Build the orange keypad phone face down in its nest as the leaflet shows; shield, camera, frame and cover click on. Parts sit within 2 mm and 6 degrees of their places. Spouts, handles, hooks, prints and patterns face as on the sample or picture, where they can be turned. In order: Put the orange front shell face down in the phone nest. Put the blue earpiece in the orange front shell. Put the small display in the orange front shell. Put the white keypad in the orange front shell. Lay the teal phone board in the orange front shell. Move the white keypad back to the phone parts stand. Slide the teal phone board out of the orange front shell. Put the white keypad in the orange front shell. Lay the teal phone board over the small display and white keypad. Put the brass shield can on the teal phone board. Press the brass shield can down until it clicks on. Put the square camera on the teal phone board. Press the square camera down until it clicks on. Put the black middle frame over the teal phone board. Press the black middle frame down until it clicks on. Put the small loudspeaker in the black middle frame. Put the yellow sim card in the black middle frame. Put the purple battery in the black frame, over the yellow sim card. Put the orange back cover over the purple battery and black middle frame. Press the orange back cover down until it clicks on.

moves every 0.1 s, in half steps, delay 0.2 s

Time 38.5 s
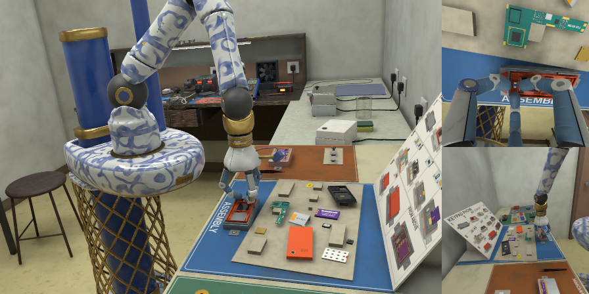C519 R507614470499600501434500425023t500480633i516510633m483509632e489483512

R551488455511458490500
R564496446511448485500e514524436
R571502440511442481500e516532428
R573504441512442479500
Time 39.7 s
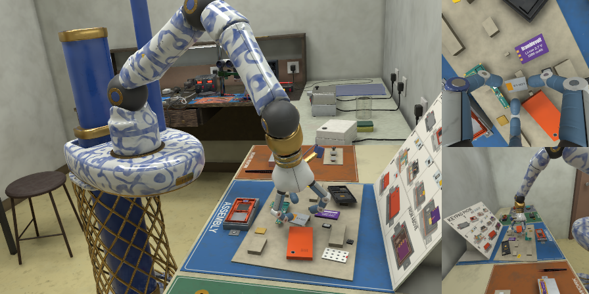C519 R537614447516596524512522403046t500469633i527516633m473515633e493498482

R500504500
R500508500
R499512502
R499516502
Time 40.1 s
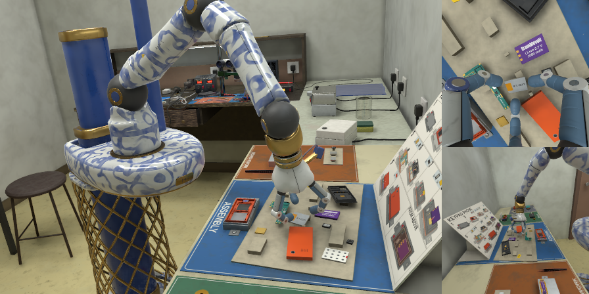C519 R537615447517596524512522403046t500469633i527516633m473515633e493498481

R500516500
R500512500
R500508500
hold
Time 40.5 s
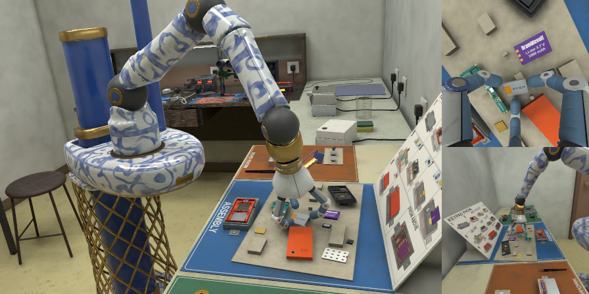C519 R537619448517596524512522403046t500469633i527516633m473515633e494500480

R500502500
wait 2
Rt500502500i497498500m502499501
Rt500504500i495497500m504498501
hold
Rt500505500i496497500m504498500
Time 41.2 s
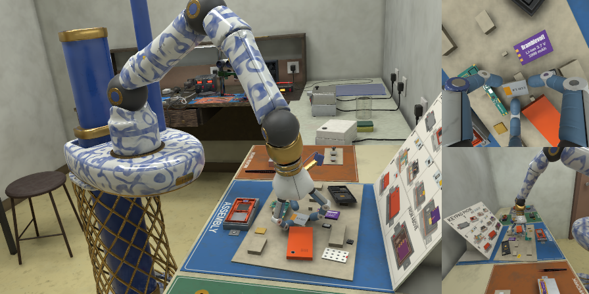C519 R537619448516596524512522403042t500470633i525515633m475514633e494500480

Rt500502499i498499499m502499499
Rt500504498i496497497m504498497
R500498500i496498497m505497497
R498490499500498500500i496498498
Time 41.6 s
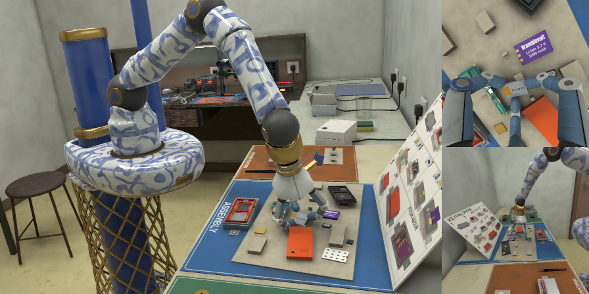C519 R537619448516596524512522403036t500473633i522512633m477513633e494500480

R495480502498494499500t500503499
R485468509494478495500m503496499
R474460514488458492500t500504499
R462468520482436492500
